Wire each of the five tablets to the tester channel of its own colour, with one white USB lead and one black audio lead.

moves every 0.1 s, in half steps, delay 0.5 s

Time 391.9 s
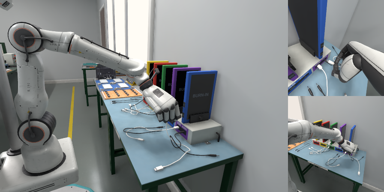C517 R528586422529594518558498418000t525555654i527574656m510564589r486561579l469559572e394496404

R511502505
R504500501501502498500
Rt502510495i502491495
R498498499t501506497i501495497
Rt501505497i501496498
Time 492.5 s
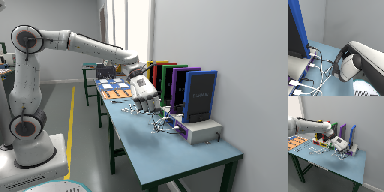C517 R510575430530595509524501403000t524556655i528575657m509564589r486561579l468559572e383497417

R541498532500496500500
R527498514
hold
Rt502510495i500490495
Rt502507497i500493497
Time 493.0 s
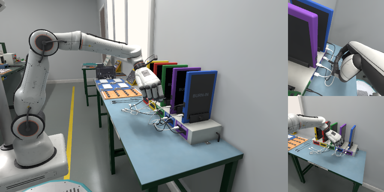C517 R519571452527596508531499405000t524556655i528575657m509564589r486561579l468559572e395501426

R498498499t501505497i500495497
Rt502506497i501495497
R503504500501500498500
R507510500502500497500
R509510501
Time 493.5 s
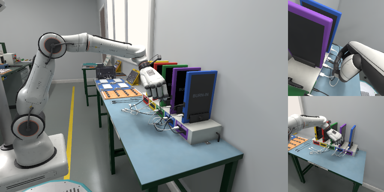C517 R521571453527596508532499405000t523556655i526575657m509564589r486561579l468559572e398502427

R509502501
R506496502
Ri501494497
R502494501t502508496
R499496502t501506497
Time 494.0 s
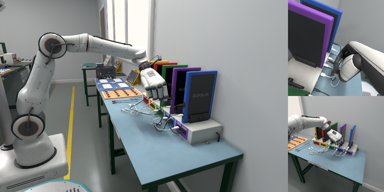C517 R523573453528595509532499405000t524556655i526575657m509564589r486561579l468559572e399502427

R497494500
R497494500
R497494500
R499494502
R500492500
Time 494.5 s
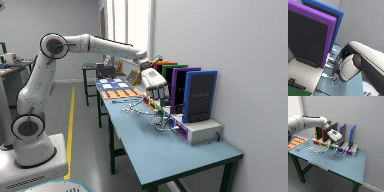C517 R524573454529595509532499405000t524556655i526575657m509564589r486561579l468559572e400503428

R501490498
R502488497t502508496i502493496
R502488497t502509496i502492496
R502492497t502510495i502491495
Rt502511494i501489494
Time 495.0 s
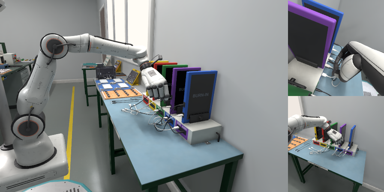C517 R523572454529595509532499405000t523556655i526575657m509564589r486561579l468559572e400503428

Rt503512494i502488493
hold
hold
R503496500t504520489i502481488m500500502r500500501l501500501
R505496503t505526484i503475483m500500501
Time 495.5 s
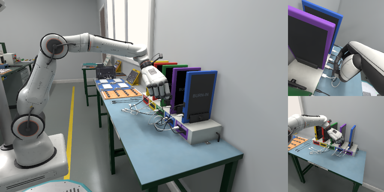C517 R524570454529595509532499405000t523557655i527575657m509564589r486561579l468559572e400503428

R507498505i504475482l501500500
R509498504t506527483r499500499
R510498502i506475482
R512496504
R512496504
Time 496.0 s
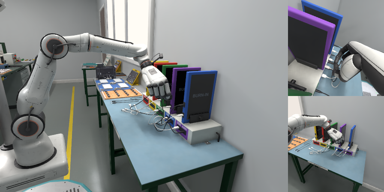C517 R524569454529595509532499405000t522557655i527575657m509564590r486561580l469559573e400503428

R515496506
R515498506
R514498505
R514498505
hold
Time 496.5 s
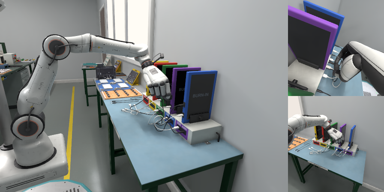C517 R526569455528595509532500405000t521557655i526575657m509564590r485561580l469559572e402504429

hold
R508498503t507526484i506475482
R503498502t506516490i504484489m500500503r500499502l501499502
R500498500t504501497i501499496m500498511r501497509l501498504
R498498499t503492500i499508499m499498513r500498507l501497511
R494498498t503491500i499509500r500498510
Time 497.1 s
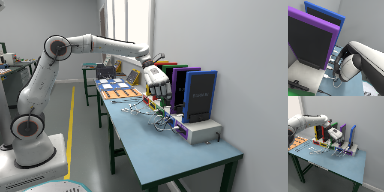C517 R526569455528595509532500405000t521557655i526575658m509564590r485561580l469559572e403505430

R491498496i499508501m500500506r500499507
R491490496t500498500i500503500m500500503r500499504l501500502
R489478495500498500500t500499500i500501500r500500502l501500501
R477466494500492500500
R463460493500484500500
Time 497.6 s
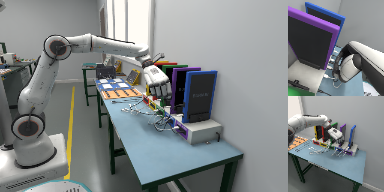C517 R526569455529595509532499405000t524551654i526582656m509562602r486558589l469556582e402504429

R455464505500474500500
R451470517499466502500
R452478527499464502500
R454484534502464501500
R455490539502462501500
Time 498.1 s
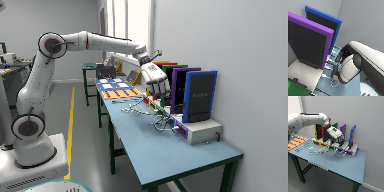C517 R521563454528595511538499408004t525548655i526585657m509562605r486557594l470556584e395501426

R457494540500462500500
R458498542500464500500
R460498543502464501500
R460498543502464501500
R459498544502462501500
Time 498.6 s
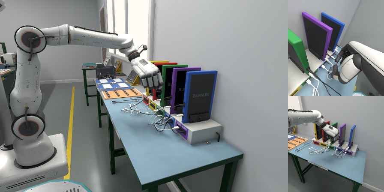C517 R508558462522596519567499426004t525548655i526585657m509562605r486557594l470556584e380497418

R461498546502462501500
R462498544500464500500
R460498543500464500500
R459498544502462501500
R462498544502462501500
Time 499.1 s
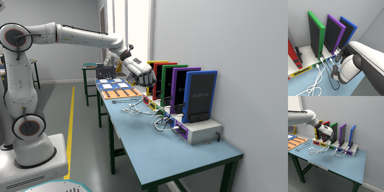C517 R497558475514596525588499453004t525548655i526585657m509562605r486557594l470556584e371496412

R462500544502464501500
R462504544502464501500
R463512542502462501500
R467526540502462501500
R470536535502464501500
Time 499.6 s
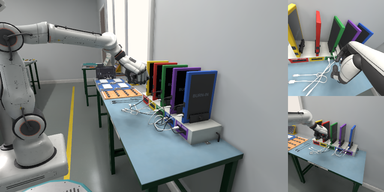C517 R484558489504596527600499490004t525548655i526585657m509562605r486557594l470556584e366496408

R479546527502464501500
R486552517502464501500
R493556510502464501500
R498560503502464501500
R502562501502464501500
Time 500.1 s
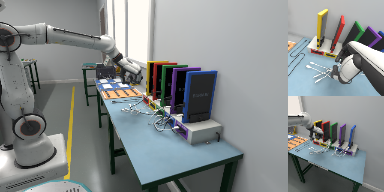C517 R475563499495596526598499522004t525548655i526585657m509562605r486557594l470556584e365496408

R503562500502464501500
R503562500500464500500
R503564500500464500500
R501562498502464501500
R501560498502464501500
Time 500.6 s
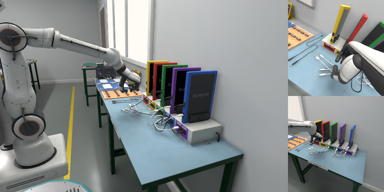C517 R473581502485597521582500557004t525548655i526585657m509562605r486557594l470556584e371496412

R502548501500470500500
R501538498500478500500
R500520497503488500500
hold
R498498499500500500500
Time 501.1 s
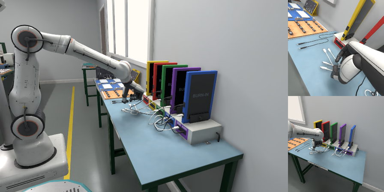C517 R472596502479597515560500580004t525548655i526585657m509562605r486557594l470556584e384497419

hold
hold
R482508502t500499500i500502500
R467518506
R470532504
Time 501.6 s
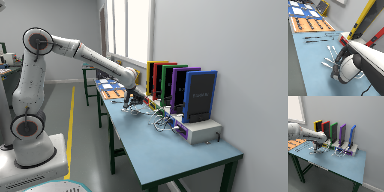C517 R472601502478597514551500586004t525548655i526585657m509562605r486557594l470556584e389499421

R490538500i499500500
R498536499
R497524498
R494512491500496500500
R492504487500490500500
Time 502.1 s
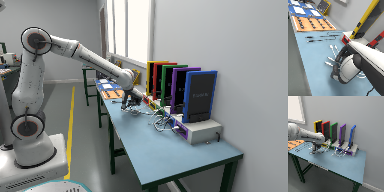C517 R468605503478597513551500586006t525547655i526587657m509562605r486557594l470556584e388498421

R488500479500482500500
R485500472500480500500
R487502476500482500500
R491502481500486500500
hold
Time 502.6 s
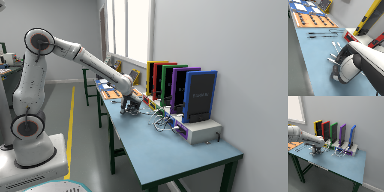C517 R467611502477597512548500588006t524547655i525587657m509562605r486557594l470556584e390499422

R498498496
hold
hold
hold
hold
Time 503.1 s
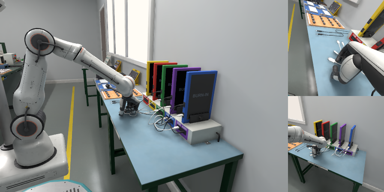C517 R464612497476597509535500594006t524547655i525587657m509562605r486557594l470556584e391499421

hold
hold
hold
hold
R499500502
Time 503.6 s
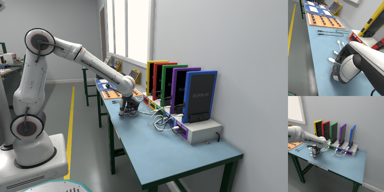C517 R464612496476597509536500593006t524547655i525587657m509562605r486557594l470556584e391499421

R501502508
R503504510
hold
R498502499t500505500i501495500
hold
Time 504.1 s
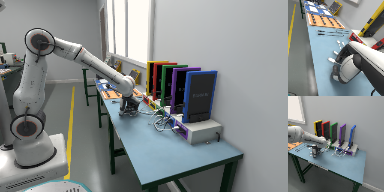C517 R464612497476597509536500593006t524547655i525587657m509562605r486557594l470556584e391499421

Ri501495500
Rt500503500i500495500
R500502497i500495500
Rt499503500i500495500
Rt499503500i500495500
